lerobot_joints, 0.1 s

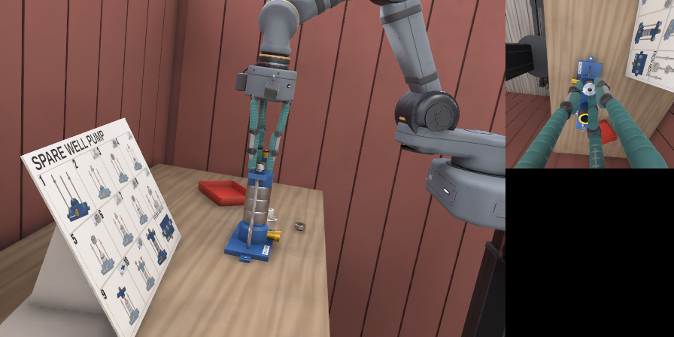R joints -11 -3 21 104 -18 65 37, 550 118 214, 0 0 -100, 64 77 0, 28. Torso joints 801. Base. Camera 461 1018 410, 11 -97 -23, -98 -14 13
{"j1.pos": -11.1, "j2.pos": -3.5, "j3.pos": 21.1, "j4.pos": 103.7, "j5.pos": -17.5, "j6.pos": 64.8, "j7.pos": 36.6, "grip.pos": 22, "t1.pos": 801.5, "forward.pos": 0.0, "left.pos": 0.0, "turn_left.pos": 0.0}

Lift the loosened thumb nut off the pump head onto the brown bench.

{"j1.pos": -7.4, "j2.pos": -8.9, "j3.pos": 21.2, "j4.pos": 103.2, "j5.pos": -17.7, "j6.pos": 65.1, "j7.pos": 11.3, "grip.pos": 18, "t1.pos": 801.6, "forward.pos": 0.0, "left.pos": 0.0, "turn_left.pos": 0.0}
